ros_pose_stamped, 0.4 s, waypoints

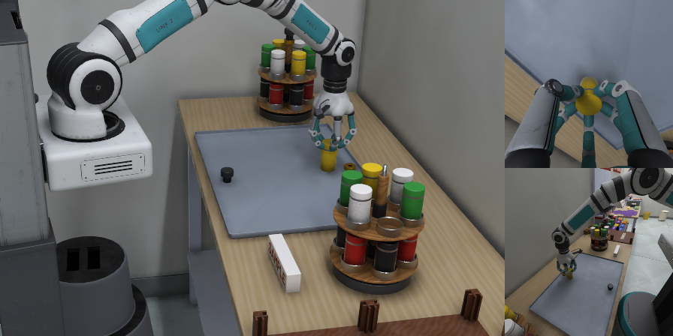R 706 158 83, 0 0 -100, 21 98 0, 35, tips 0 -26 145, 24 -8 145, 15 21 145, -15 21 145, -24 -8 145. Base. Camera -131 -1327 873, 34 82 -46, 93 -37 3
pose: {position: {x: 0.7056, y: 0.1580, z: 0.0826}, orientation: {x: 0.106, y: 0.994, z: -0.001, w: 0.002}}
gripper: {position: 0.0352}
thumb: {thumb_x: 0.0000, thumb_y: -0.0258, thumb_z: 0.1454}
index: {index_x: 0.0243, index_y: -0.0082, index_z: 0.1454}
middle: {middle_x: 0.0151, middle_y: 0.0206, middle_z: 0.1454}
ring: {ring_x: -0.0153, ring_y: 0.0205, ring_z: 0.1452}
little: {little_x: -0.0244, little_y: -0.0081, little_z: 0.1453}
base: {forward: 0.0000, left: 0.0000, turn_left: 0.000}

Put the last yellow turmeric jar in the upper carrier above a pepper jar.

pose: {position: {x: 0.7050, y: 0.1555, z: 0.1045}, orientation: {x: 0.105, y: 0.994, z: -0.001, w: 0.002}}
gripper: {position: 0.0207}
thumb: {thumb_x: 0.0000, thumb_y: -0.0136, thumb_z: 0.1396}
index: {index_x: 0.0061, index_y: -0.0021, index_z: 0.1358}
middle: {middle_x: 0.0035, middle_y: 0.0046, middle_z: 0.1355}
ring: {ring_x: -0.0041, ring_y: 0.0053, ring_z: 0.1356}
little: {little_x: -0.0076, little_y: -0.0022, little_z: 0.1363}
base: {forward: -0.0001, left: 0.0001, turn_left: 0.000}
